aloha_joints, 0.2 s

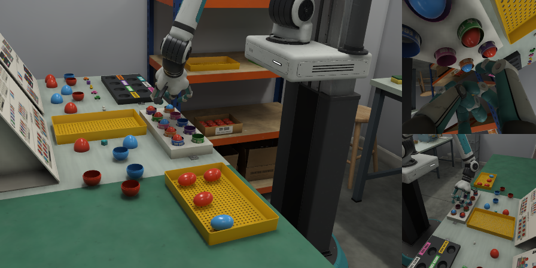R joints -17 37 119 -44 54 148, 456 -29 91, -12 -63 -77, -4 -77 63, 20, tips 0 29 98, 31 -10 146, 5 -12 114, -6 -11 115, -31 -10 146. Torso joints 714. Camera 815 1249 527, -32 -86 -39, -94 33 5
[-0.291, 0.644, 2.082, -0.776, 0.940, 2.579, 0.13, 0.000, 0.029, 0.098, 0.031, -0.010, 0.146, 0.005, -0.012, 0.114, -0.006, -0.011, 0.115, -0.031, -0.010, 0.146, 0.714]

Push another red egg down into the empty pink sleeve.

[-0.362, 0.632, 2.040, -0.657, 0.935, 2.416, 0.14, 0.000, 0.028, 0.100, 0.031, -0.010, 0.146, -0.008, -0.013, 0.102, 0.008, -0.013, 0.103, -0.031, -0.010, 0.146, 0.714]
